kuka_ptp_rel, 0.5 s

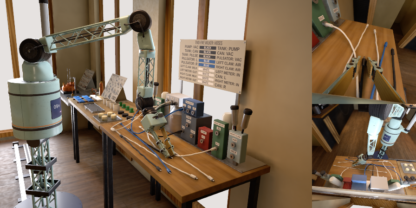R joints -4 70 112 47 -47 2, 853 -128 29, 50 -50 -70, -70 -71 0, 25. Torso joints 335. Base. Camera 947 -1480 639, -12 96 -24, 99 13 2

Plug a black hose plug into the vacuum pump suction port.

PTP_REL {A1 -0.06, A2 0.03, A3 0.05, A4 0.01, A5 -0.10, A6 0.10}
GRIP(0.0)
